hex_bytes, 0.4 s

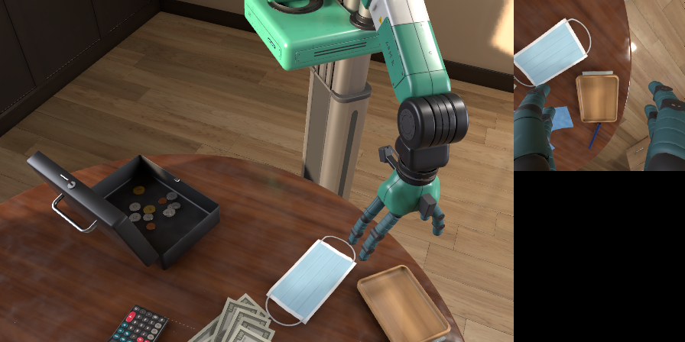R 245 681 533, 0 100 -1, 93 0 36, 126, tips 18 -74 147, 18 74 147, -18 74 147, -18 -74 147. Camera 821, 0 70 71, 100 0 0

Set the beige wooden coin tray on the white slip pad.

80D8027E6800800800000800800800800800800800800800800800800
